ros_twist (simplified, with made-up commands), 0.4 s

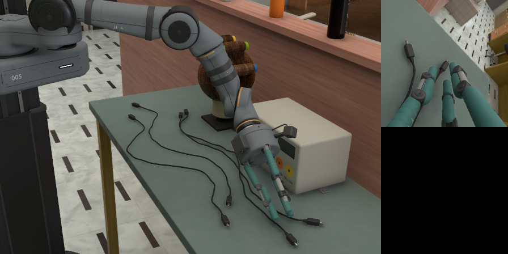R 719 303 47, 78 -30 -55, 51 -19 84, 28. Base. Camera 1252 -440 659, -68 60 -42, 66 75 0

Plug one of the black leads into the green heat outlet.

twist: {linear: {x: 0.067, y: -0.040, z: -0.052}, angular: {x: 0.00, y: 0.00, z: 0.00}}
gripper: {position: 0.028}
cmd_vel: {linear: {x: 0.000, y: 0.000}, angular: {z: 0.000}}
